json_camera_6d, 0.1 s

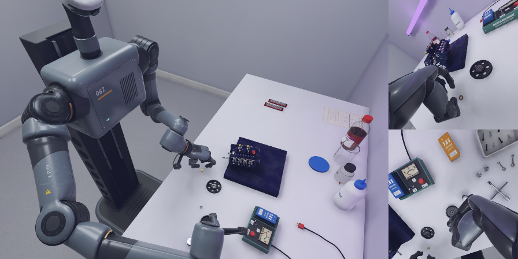R 56 288 742, 7 -35 94, -5 94 35, 0, tips 24 43 81, 23 47 124, 6 44 75, -13 40 67. L 36 159 982, 8 64 76, -98 19 -6, 10, tips 17 -28 108, 26 -65 109, 6 -44 75, -13 -40 67. Camera 832, 0 -71 -71
{"right": {"position": [0.056, 0.288, 0.742], "rotation": [0.996, 0.068, -0.050, -0.046, 0.935, 0.351], "gripper": 0.000, "thumb": [0.024, 0.043, 0.081], "index": [0.023, 0.047, 0.124], "middle": [0.006, 0.044, 0.075], "ring": [-0.013, 0.040, 0.067]}, "left": {"position": [0.036, 0.159, 0.982], "rotation": [0.181, 0.744, -0.643, -0.980, 0.191, -0.056], "gripper": 0.010, "thumb": [0.017, -0.028, 0.108], "index": [0.026, -0.065, 0.109], "middle": [0.006, -0.044, 0.075], "ring": [-0.013, -0.040, 0.067]}}

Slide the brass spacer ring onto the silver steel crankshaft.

{"right": {"position": [0.056, 0.288, 0.742], "rotation": [0.996, 0.068, -0.050, -0.047, 0.935, 0.351], "gripper": 0.000, "thumb": [0.025, 0.045, 0.081], "index": [0.023, 0.047, 0.124], "middle": [0.006, 0.044, 0.075], "ring": [-0.013, 0.040, 0.067]}, "left": {"position": [0.035, 0.162, 0.983], "rotation": [0.181, 0.744, -0.643, -0.980, 0.191, -0.055], "gripper": 0.010, "thumb": [0.017, -0.028, 0.107], "index": [0.025, -0.065, 0.109], "middle": [0.006, -0.044, 0.074], "ring": [-0.013, -0.040, 0.066]}}
